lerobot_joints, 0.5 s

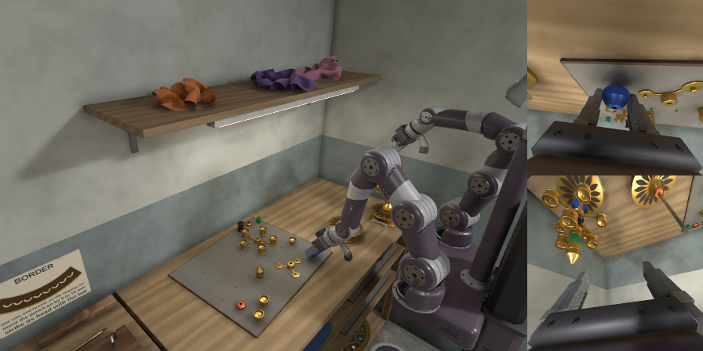R joints 15 -19 -6 121 1 47 -1, 373 -271 378, 59 -15 -79, 25 97 0, 94. L joints -9 24 14 134 1 -29 -1, 454 131 47, 60 -8 -80, 14 99 0, 45. Torso joints 595. Base. Camera -61 1011 843, 60 -67 -43, -74 -67 2
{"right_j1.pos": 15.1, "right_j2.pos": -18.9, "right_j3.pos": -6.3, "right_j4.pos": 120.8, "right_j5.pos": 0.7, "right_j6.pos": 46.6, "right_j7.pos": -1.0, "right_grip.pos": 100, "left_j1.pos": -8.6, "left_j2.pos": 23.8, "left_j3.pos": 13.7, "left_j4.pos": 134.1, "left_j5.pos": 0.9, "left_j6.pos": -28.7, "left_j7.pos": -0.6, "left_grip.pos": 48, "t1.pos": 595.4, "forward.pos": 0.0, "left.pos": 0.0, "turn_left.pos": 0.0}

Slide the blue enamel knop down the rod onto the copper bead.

{"right_j1.pos": 15.1, "right_j2.pos": -18.9, "right_j3.pos": -6.3, "right_j4.pos": 120.8, "right_j5.pos": 0.7, "right_j6.pos": 46.6, "right_j7.pos": -0.9, "right_grip.pos": 100, "left_j1.pos": -12.2, "left_j2.pos": 9.9, "left_j3.pos": 4.5, "left_j4.pos": 135.2, "left_j5.pos": 2.1, "left_j6.pos": -6.7, "left_j7.pos": -2.1, "left_grip.pos": 37, "t1.pos": 595.5, "forward.pos": 0.0, "left.pos": 0.0, "turn_left.pos": 0.0}
